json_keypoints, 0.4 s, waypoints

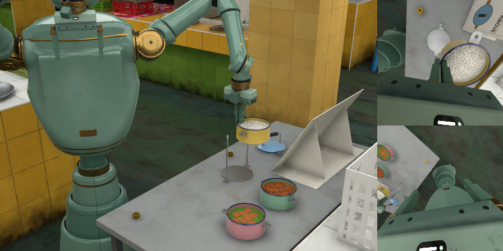R 348 9 1328, 0 0 -100, 0 -100 0, 110. L 185 543 1010, 1 1 -100, 76 65 1, 5. Base. Camera 1684 70 1661, -90 17 -40, 19 98 -1
{"right": {"points": [348.7, 9.7, 1448.1, 348.1, 74.5, 1328.0, 348.1, -55.5, 1328.2]}, "left": {"points": [184.3, 542.4, 1130.3, 194.5, 551.4, 1010.5, 175.7, 535.4, 1010.2]}, "base": [0.0, 0.0, 0.000]}

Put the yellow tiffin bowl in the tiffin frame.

{"right": {"points": [348.7, 9.1, 1448.1, 348.2, 74.0, 1328.1, 348.2, -56.0, 1328.1]}, "left": {"points": [129.5, 502.1, 1120.1, 138.9, 510.0, 1000.3, 123.8, 496.9, 999.9]}, "base": [0.0, -0.1, -0.001]}
